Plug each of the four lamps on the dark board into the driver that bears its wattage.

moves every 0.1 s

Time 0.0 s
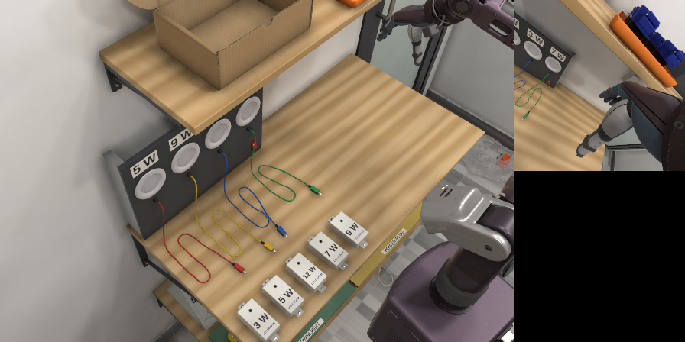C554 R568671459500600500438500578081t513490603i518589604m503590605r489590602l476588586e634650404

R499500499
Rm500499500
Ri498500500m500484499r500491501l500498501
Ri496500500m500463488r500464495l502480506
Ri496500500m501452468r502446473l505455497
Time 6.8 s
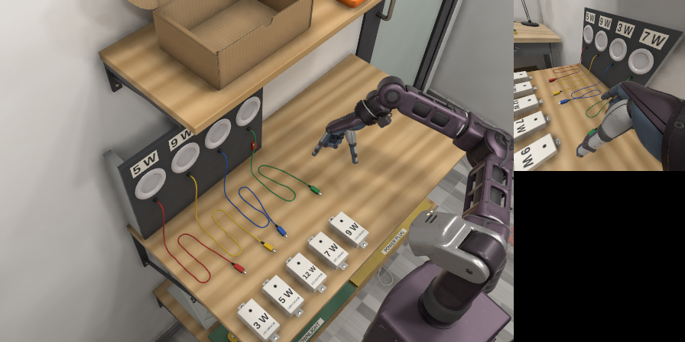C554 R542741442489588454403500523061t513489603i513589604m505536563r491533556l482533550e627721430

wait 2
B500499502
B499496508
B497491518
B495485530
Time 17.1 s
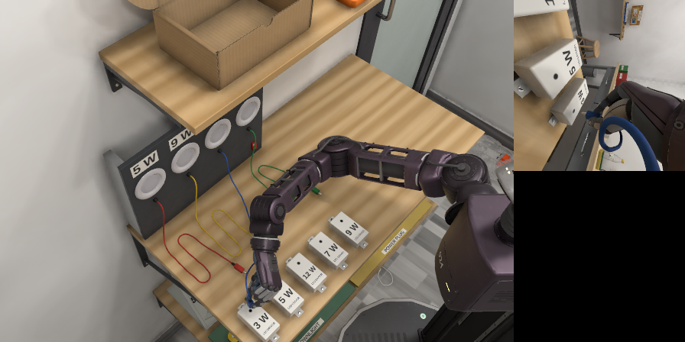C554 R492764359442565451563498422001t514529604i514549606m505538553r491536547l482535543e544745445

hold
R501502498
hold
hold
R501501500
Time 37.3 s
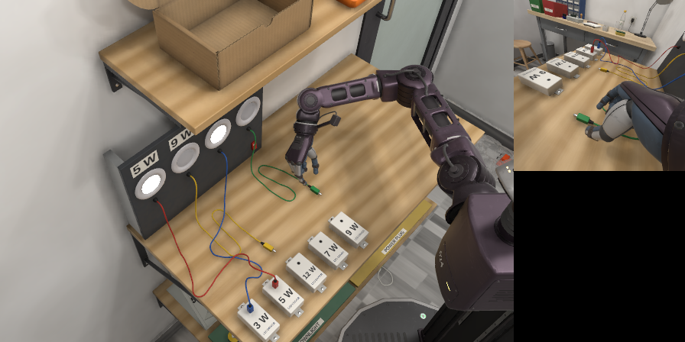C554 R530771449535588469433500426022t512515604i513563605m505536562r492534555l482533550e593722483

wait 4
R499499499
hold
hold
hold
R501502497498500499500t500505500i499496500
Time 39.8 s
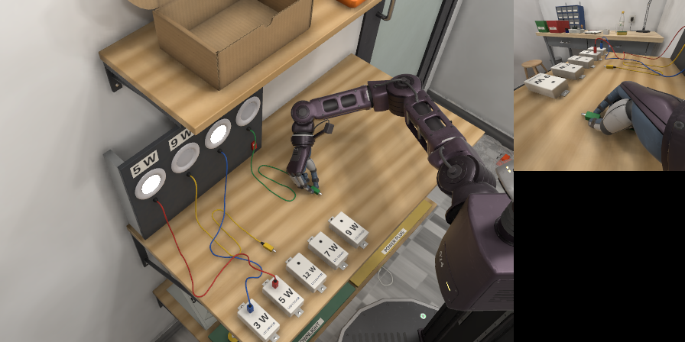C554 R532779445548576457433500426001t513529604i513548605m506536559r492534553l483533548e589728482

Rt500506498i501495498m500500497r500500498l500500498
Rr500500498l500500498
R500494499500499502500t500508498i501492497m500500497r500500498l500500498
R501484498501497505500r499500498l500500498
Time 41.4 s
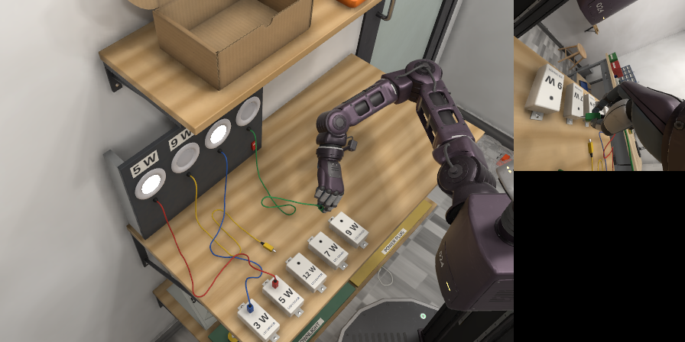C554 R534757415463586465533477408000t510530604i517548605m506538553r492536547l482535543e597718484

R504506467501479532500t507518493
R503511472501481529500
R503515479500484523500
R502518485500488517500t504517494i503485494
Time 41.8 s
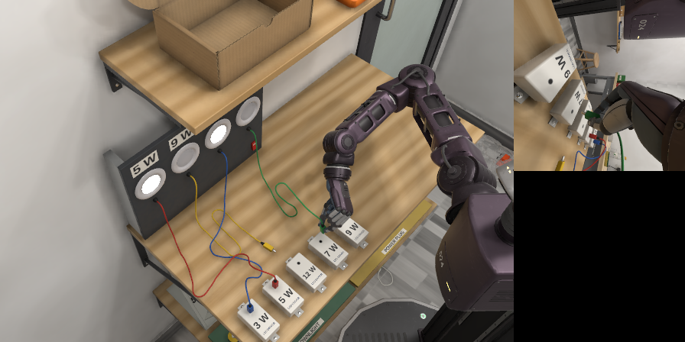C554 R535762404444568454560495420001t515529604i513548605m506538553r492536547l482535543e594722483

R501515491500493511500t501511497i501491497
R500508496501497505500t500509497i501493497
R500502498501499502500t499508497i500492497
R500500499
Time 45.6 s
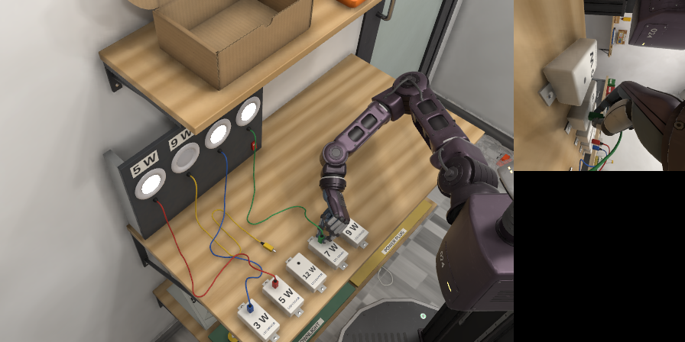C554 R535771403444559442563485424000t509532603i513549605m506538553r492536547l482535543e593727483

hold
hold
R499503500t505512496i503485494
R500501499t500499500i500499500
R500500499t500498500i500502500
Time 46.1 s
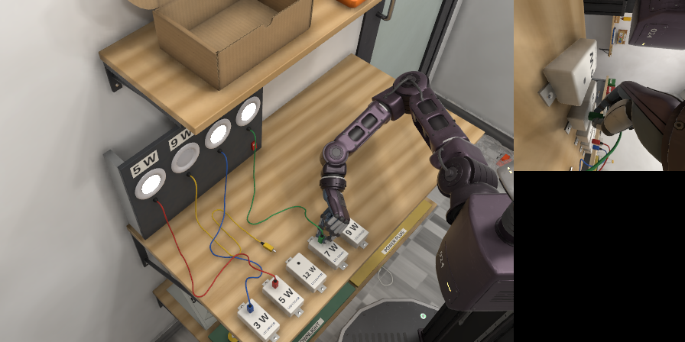C554 R535771403444560442563485424001t508530603i513551606m506538553r492536547l482535543e593727483

R501498500t500496500i499504500
R503491502500501498500t501489500i499510499m500500502r500500501l500500501
R505482504500503496500t503486501i500513499m500497504r500498505l501498502
R504471506501507490500i500509500m500500504r500499504l500498504
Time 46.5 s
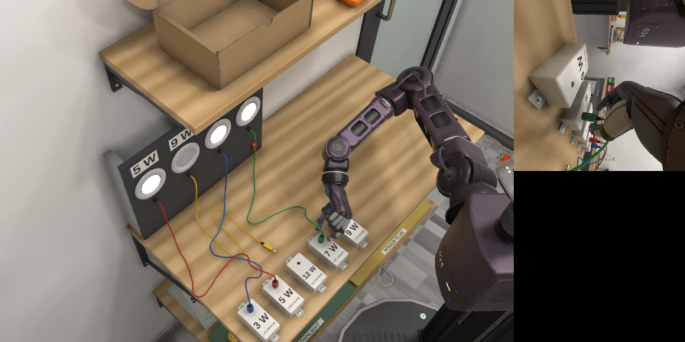C554 R536766405445562444560482422017t510519604i513562605m506536555r492534549l482534544e595724483

R499463506502511484500t503494501m500500505l500499503
R486465503502515477500m500500505r500498503l500500502
R474472499502518472500i500499500m499500505r500498503l500501503
R466482497502521469500
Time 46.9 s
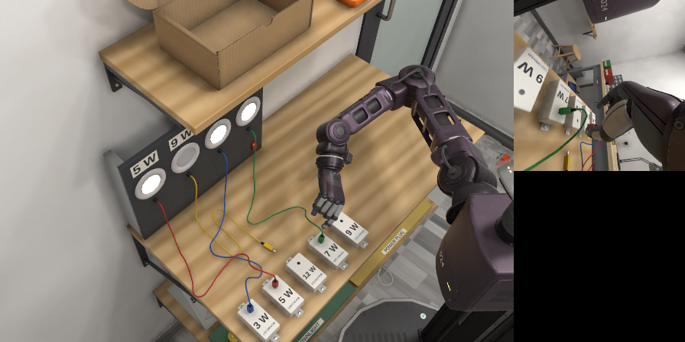C554 R530754407459580457533470411022t512516604i513564605m505536561r492533553l482533548e593722483

R462490496503522468500l500500501
R460497496503522468500m500500501r500501502l501499502
R460502496503521469500e456512483
R460506496503521469500r500501501
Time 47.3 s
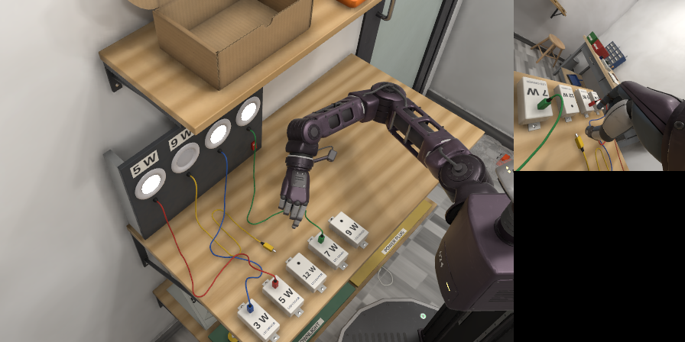C554 R515753406487595470491469405022t512516604i513563605m505536562r492533555l482533550e576731477

R461509497503522469500
R465515498503522469500
R469521499503521470500
R475527500503519473500
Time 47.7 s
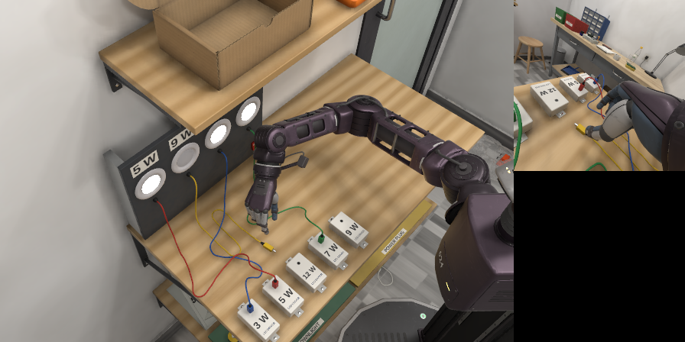C554 R501760405521594473454485413022t512516604i513563605m505536562r492533555l482533550e561733468

R481531500503516476500
R488530500502512483500
R494524500501508489500
R499514500501504495500
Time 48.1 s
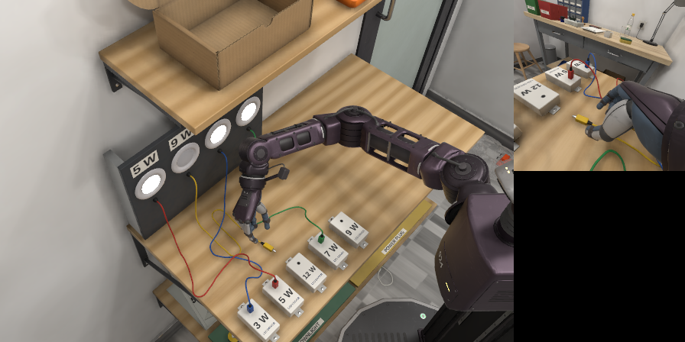C554 R497771405538588471439500421022t512516604i513563605m505536562r492533555l482533550e555736462

hold
hold
hold
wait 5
R502502498499499499500t500505500i500495500
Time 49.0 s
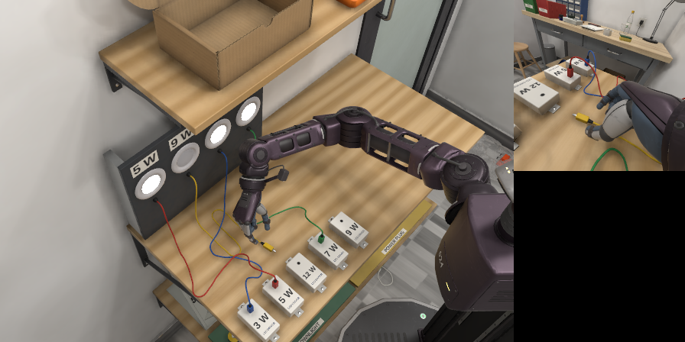C554 R497771406538588471439500421022t512516604i513563605m505536562r492533555l482533550e555737462

R503504497498499497500
R504508495496499495500i500495500
R505510494495499493500t500504500i500495500
R505512493494498493500t500504500i500495500e496505494
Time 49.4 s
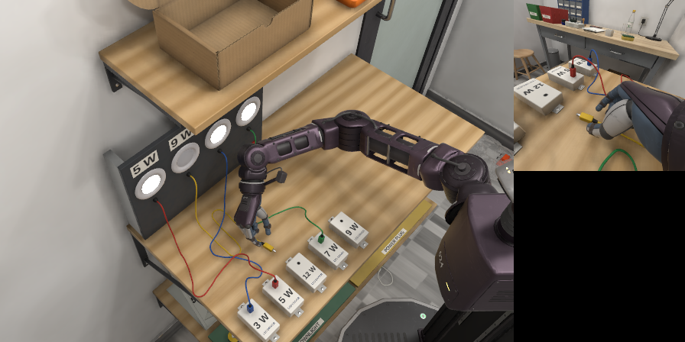C554 R499774404544584467440500420014t513521604i513558605m505536562r492533555l482533550e554739460

R505512494494498493500t500504500i500495500e495504494
R504510495495499494500t500504500i500494500e496503495
R503507496497499495500t500504500i500494500e497502496
R502503497t500504500i500494500
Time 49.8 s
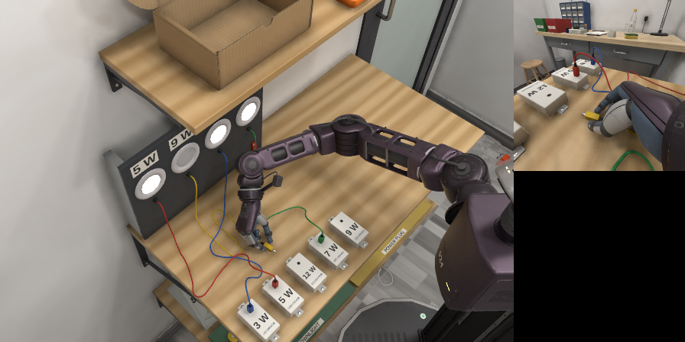C554 R500778402552577463442500419006t513525604i513551606m505536563r492533555l482533550e552740458

Rt500504500i501494500
Rt500505500i501494500
Rt500504499i501495498l500500499
Rt501509497i502490496m500500498r500501498l500500498
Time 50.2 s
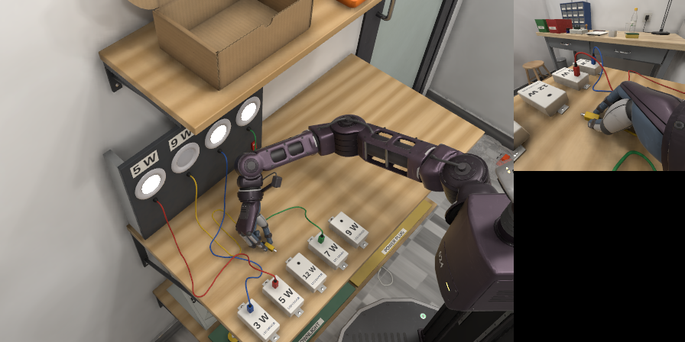C554 R500779402552577463442500419003t513527605i513548607m505536563r492533555l482533550e552740458

Ri501491496m500500497r500500497
Rt501507498i501494498l500500498
Rm500500497r500500498l501500498
Ri501494498m500500497r500500498
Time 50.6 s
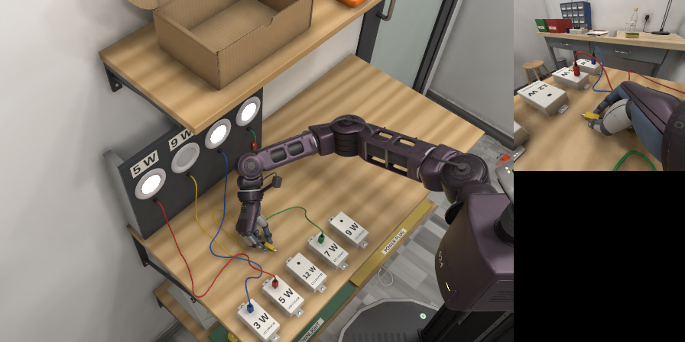C554 R500779402552577463442500419002t513527605i514548606m505537559r492534552l482533548e552740458

Rr500500498l500500498
Rm500500497r500500498
R501494499500499502500t500509497i501492497l500500498
R502484499500498504500t501509497i502491496m500500498r500501498l500501498
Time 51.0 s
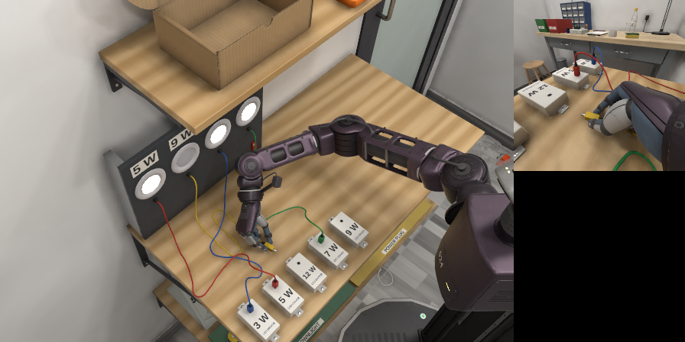C554 R500779402552577463442500418002t513527605i513548606m505537556r492534550l482533546e552740458

R505471500500495509500t501511497i502490497m500500498
R510460502499490516500t501510497m500500498
R517455503499486523500r499501499l500501499e515475521
R524456505499483529500t501511497i501488496m500501498r499501499e522474525
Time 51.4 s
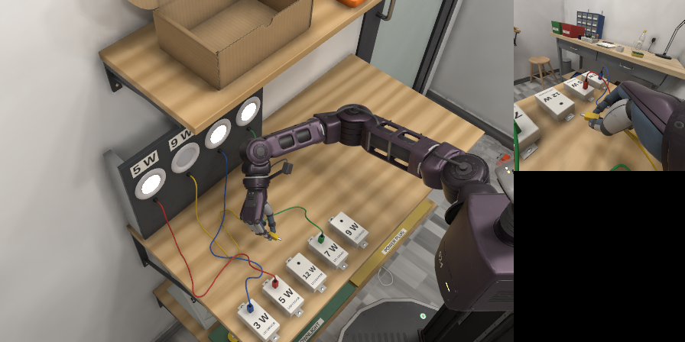C554 R503764403538587468454488412002t513528604i514548606m505537554r492535549l482534544e556734464

R531461506499480532500t502513496i502486494
R536468508499479533500t502515495i502484493r500501499l500501499
R540479509499479533500t502517494i503482492
R545490511499479533500t503519493i504481492
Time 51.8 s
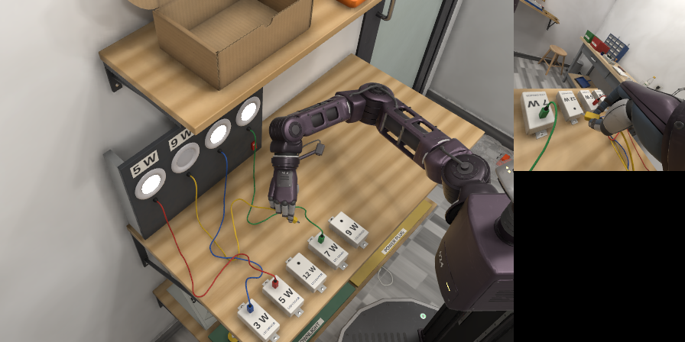C554 R516751407503596473491473404002t513528604i513547606m505538553r491536547l482535543e570727475

R548498512499479533500t503521491i504479490
R550502513499479533500
R549505513499479532500t503521492
R547509513500479533500
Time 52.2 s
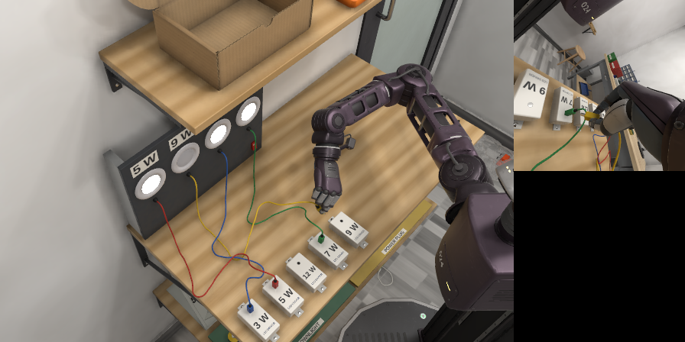C554 R535751412467588467531477408001t513528604i514547606m505538553r492536547l482535543e594719483

R541516512499481531500e554467501
R533525510499482529500e543478498
R523529507499485524500
R514529504500489517500
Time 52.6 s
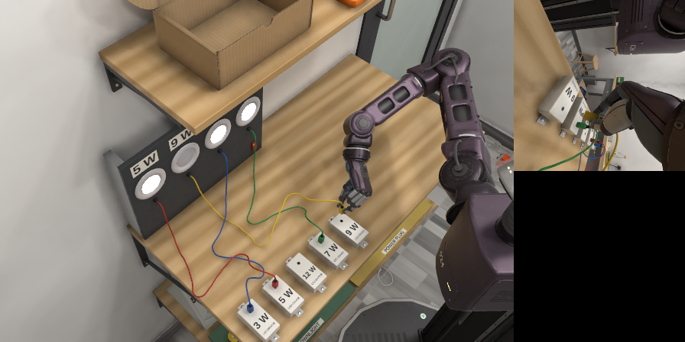C554 R548759416444569454559494419001t513528604i514547606m505538553r492536547l482535543e612709483

R507521502501493510500
R503510500501497504500
Rt503518493i503482492
Rt502512496i502488495
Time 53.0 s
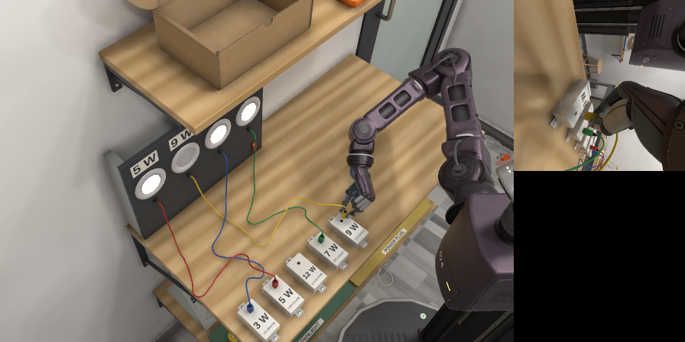C554 R550765417441564451564500423001t513528604i514547606m505538553r492536547l482535543e613709483

Rt502509497i501490496
hold
hold
R498500499
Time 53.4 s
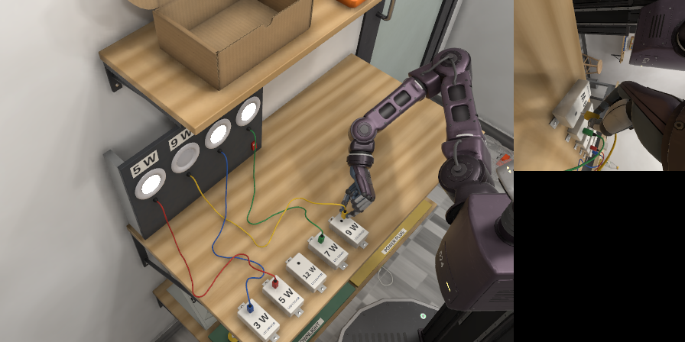C554 R550765417441564451564500423002t514528604i513547606m505538553r492536547l482535543e613709483

hold
hold
R499500499
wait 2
R500501499499500501500
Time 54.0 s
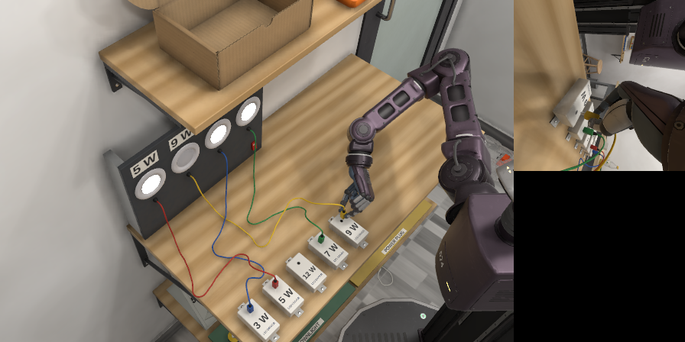C554 R550765417441564451564500423002t514528604i513547606m505538553r492536547l482535543e612709484

R500503499498500503500t500510497
R500504499498500504500
R500504499499500503500
R500505499499500501500
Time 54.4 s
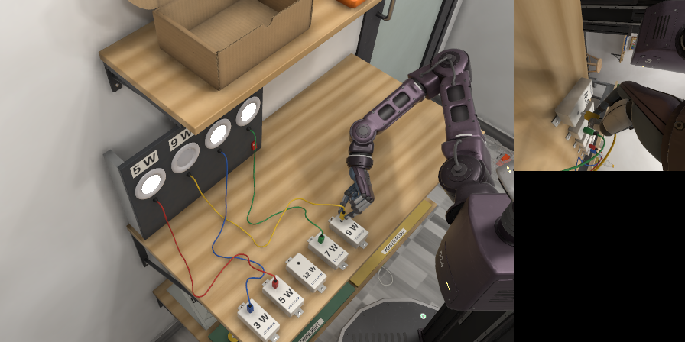C554 R550766417438560449564501423002t514528604i513547606m505538553r492536547l482535543e613710484

R500506499499500500500e501506501
hold
hold
R499501499t501511497i502489496
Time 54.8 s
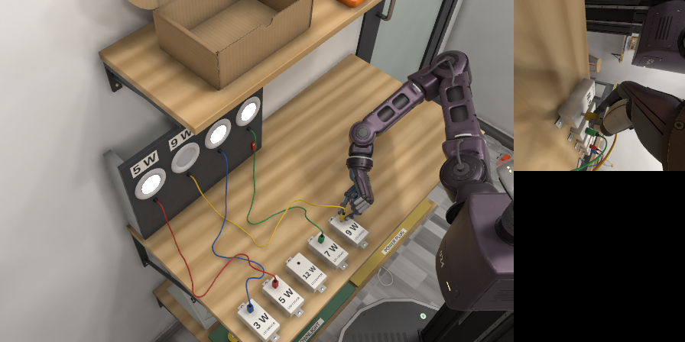C554 R550767417438560449564500423002t513528604i513547606m505538553r492536547l482535543e613711484

Rt501513496i502487495
Rt502515495i503485494
Rt502517494i503483493
Rt503519493i504481491
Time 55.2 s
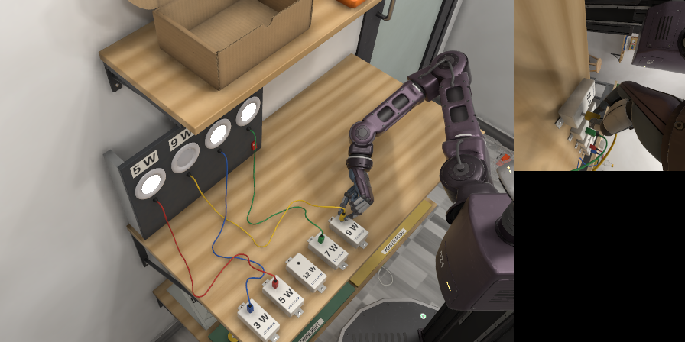C554 R550767417438560449564500423002t513528604i515548606m505538553r492536547l482535543e613711484

Rt503520492i502478489
hold
Rt503517494i503482492
Rt503519493i503480491
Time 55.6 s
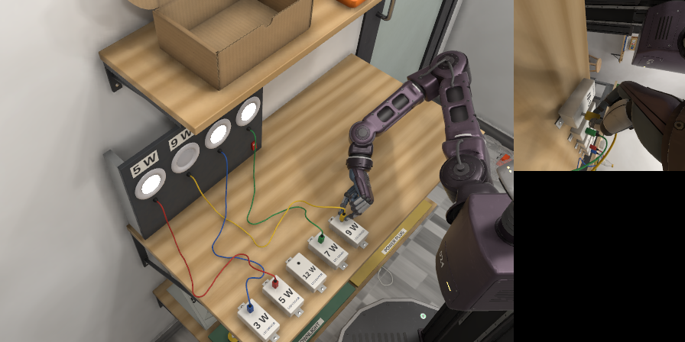C554 R550767417438560449564500423001t513529604i515547606m505538552r492536547l482535543e613711484

Rt504520492i503479490
hold
R499501500498500498500t504526488i505473486
R498502500493500493500t504528487i506472485
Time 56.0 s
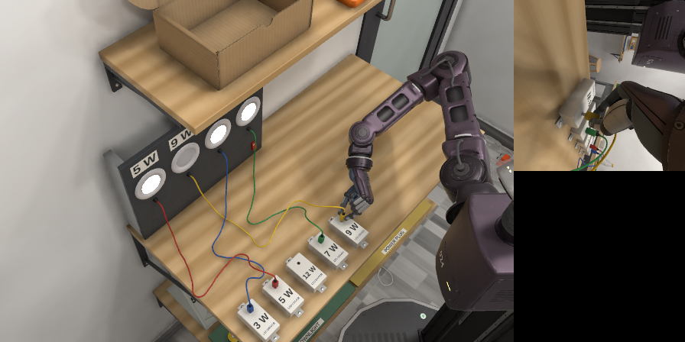C554 R550768417439560448564499423001t513529604i513547605m505538552r492536547l482535543e613711484

R497504501491500490500i506472484
R497506501492500492500t505528487
R498506500494500494500
R498506500495500495500
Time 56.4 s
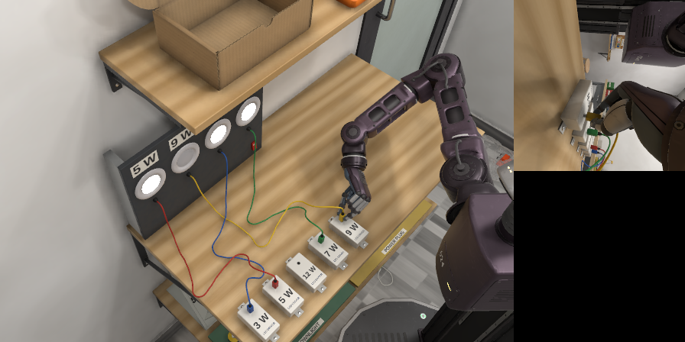C554 R549769418446560441563483424001t510529604i513547606m505538552r492536547l482535543e609714484

R498507500495500495500t508527487
R497508501495500496500
R497509500496500496500
R497509500t511525488
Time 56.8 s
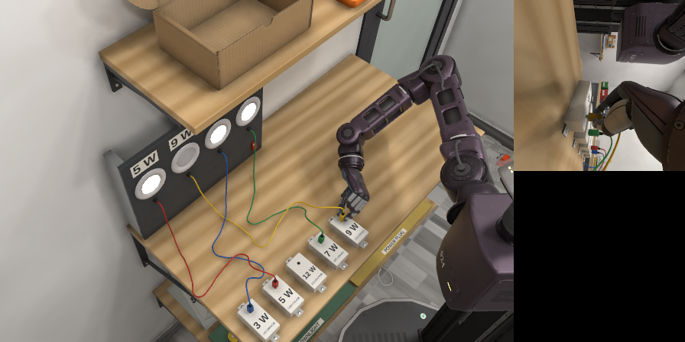C554 R549770418449559437562474426000t507531603i513548606m505538552r492536547l482535543e607715484

R497509500
Rt514524489
hold
hold
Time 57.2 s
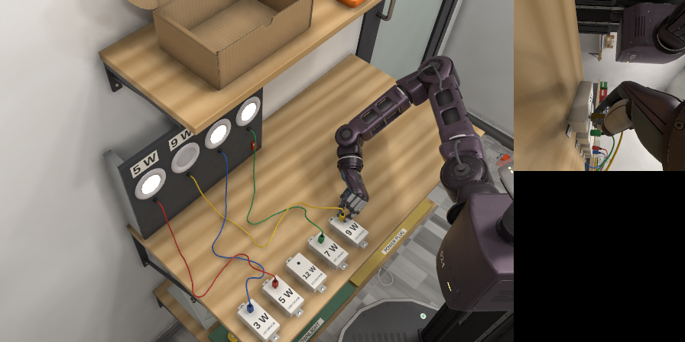C554 R549771418450559437562473426000t508532603i513549606m505538552r492536547l482535543e606716484

R498503499t508514495i503482493
R499502499t500501500i500498500
R499500499500500500500t500498500i500502500
R499499499t500496500i500503500
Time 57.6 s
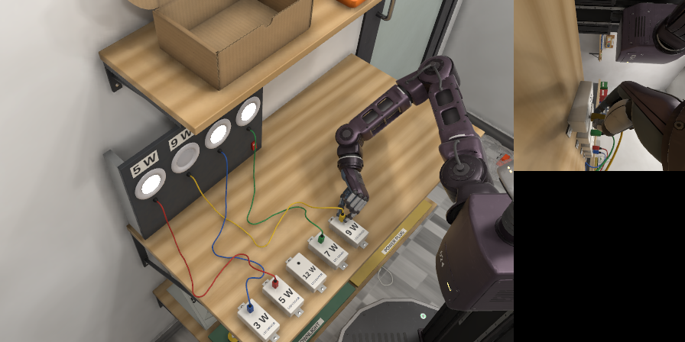C554 R549771418450559437562473426001t507531603i513550607m505538552r492536547l482535543e607716484

R499496498499498497500t502494500i500505499m500500502r500500501l500500501
R499494498499497494500t504494501m500499504l500499503
R498491498499495491500t504497501m500497505r500498505l501497504
R497489497499495489500t503499501i499501500m500500504r500499503l500499503
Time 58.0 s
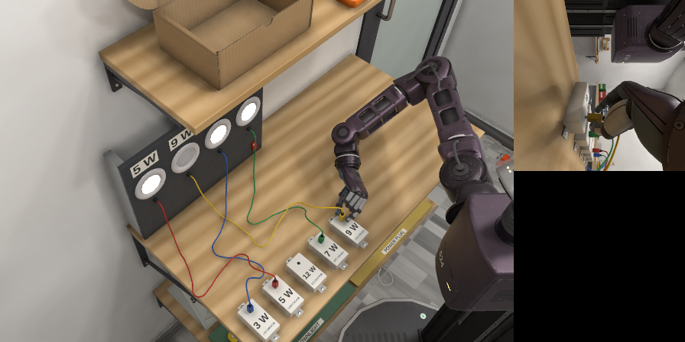C554 R549769418455561435562469428009t510525603i513555606m505537555r492536548l481535544e605716484

R497491497498495490500i500499500m500500504r500497504
R498493498498496492500m500500504r500498503l501499502
R499496499t501500500m500500504r500499503l501499503
Rm500500502
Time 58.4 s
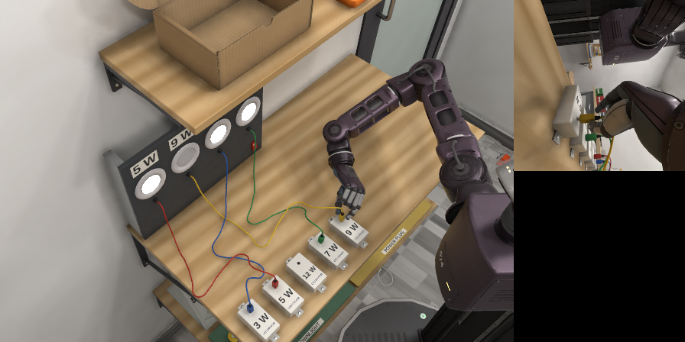C554 R548766417467564431562459433008t512524604i513555606m505536560r492533553l482533548e601718484

Rm500501501
Rm500500501r500501501l500500501
hold
hold
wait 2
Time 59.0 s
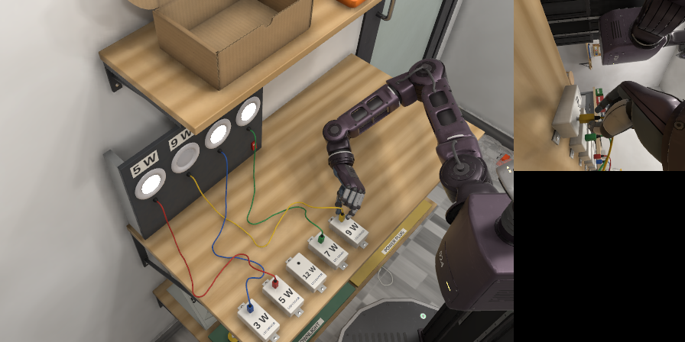C554 R548766417467564431562459433008t512524604i513554606m505536562r492534555l482533550e601718484

R501500498
hold
R500500499
hold
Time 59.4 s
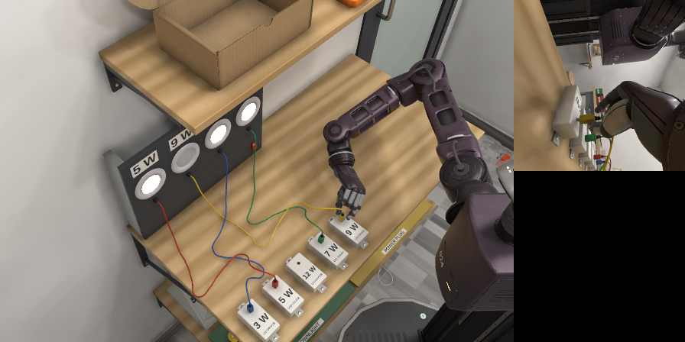C554 R549766417467564431562459433008t512524604i513554606m505536562r492534555l482533550e601718484

hold
hold
R499500498t500504501i500494500
hold
Rt500504500i500493500
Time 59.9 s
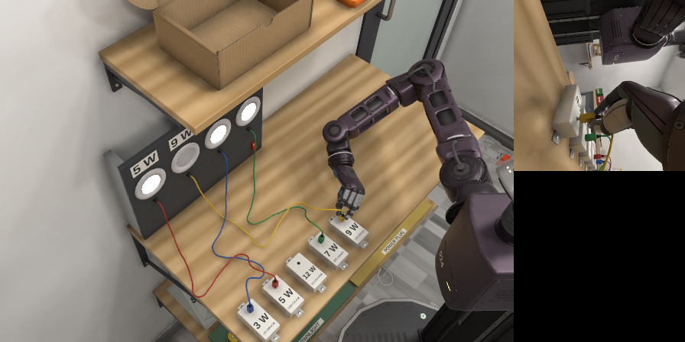C554 R548766417467564431562459433005t512526605i513551606m505536562r492534555l482533550e601718484

R499500499t500506500i501493500
Rt501506498i501495498
Rt501511496i502489495m500500498r500500498l500501498
R500501499t502515494i503484493m500500497l501500498
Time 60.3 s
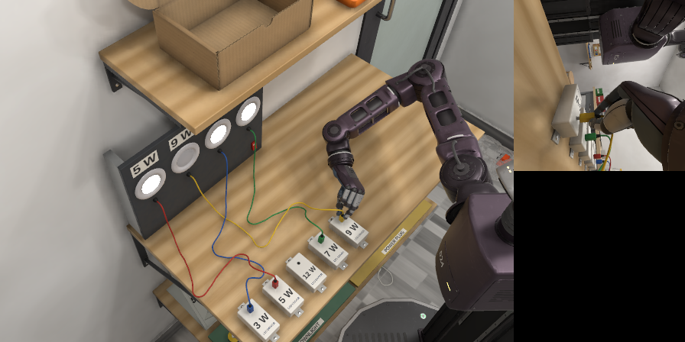C554 R548766417467564431562459433001t512529605i513549606m505536562r492534555l482533550e601718484

R500502500r500500497
R500504501t502515495i503484494m500500497l501500498
R499505501t502516494i503481492m500500497r500500498
Rt503518493i504477489r500500498l500500498
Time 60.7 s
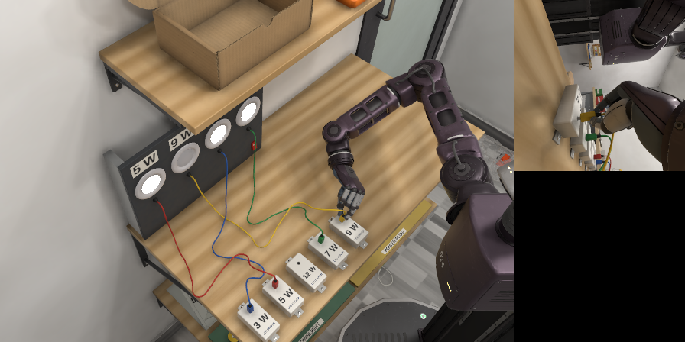C554 R548766417468564430562459433000t512532604i516551607m505536558r492534552l483533547e601718484

Rt503518493i503475488m500500497r500500498l500500498
Rt504519491i503471485r500500498
Ri504473486m500500497r500500498l500500498
Rr500501498l500501498
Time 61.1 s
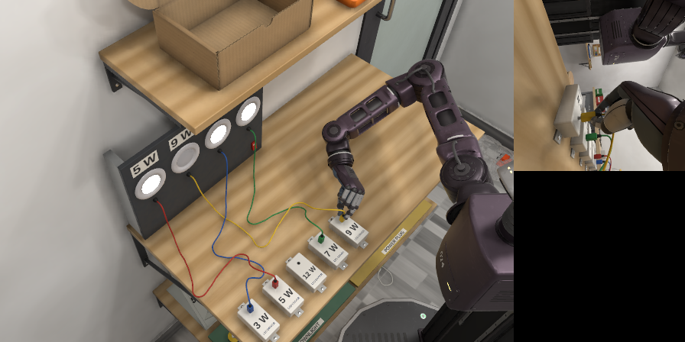C554 R548766417468564430562459433000t512533603i513550606m505536555r492533549l482533545e601718484

Rm500501498
R498505501t505522490i506470484
R497506502m500501499r499501499l500501499
R497507502
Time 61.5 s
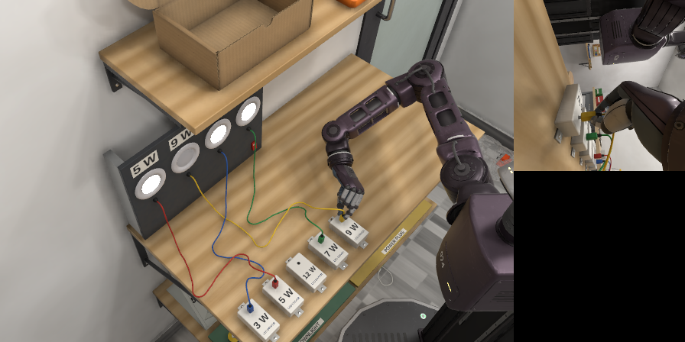C554 R548767418468564430562459434000t512533603i513551606m506538553r492535548l482534543e600719484

R497508502i507469483
R497509502
R497510503t504523488r500501499
R497508502
